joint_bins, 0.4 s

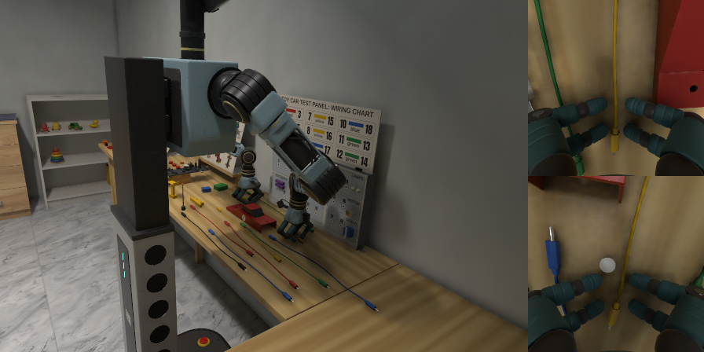R joints 39 25 -80 84 46 -72 53, 395 -77 -7, 0 3 -100, 99 15 0, 28, tips 19 -22 109, 19 22 109, -19 22 109, -19 -22 108. L joints 35 47 -68 82 58 -64 31, 431 272 -7, 0 -4 -100, -100 8 0, 18, tips 19 17 109, 19 -17 109, -19 -17 109, -19 17 109. Torso joints 758. Base. Camera -366 -887 593, 57 76 -31, 81 -59 5

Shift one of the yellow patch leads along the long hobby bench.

128 127 128 127 128 129 128 37 128 134 128 128 123 128 128 123 129 128 133 129 128 127 128 126 128 129 127 15 128 122 127 128 133 128 128 133 128 128 122 127 128 128 128 128
